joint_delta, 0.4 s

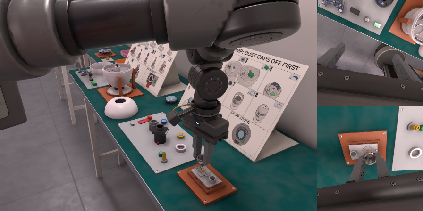R joints 104 46 -125 111 -64 1 -26, 472 -349 895, -1 0 -100, 3 100 0, 24. L joints -51 132 41 88 -72 25 123, 529 481 1054, 0 0 -100, 0 -100 0, 110. Torso joints 747. Camera 47 -710 1315, 56 70 -45, 78 -63 -2

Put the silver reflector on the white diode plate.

R482511510489497491465476 L502501500500498501500500 T498
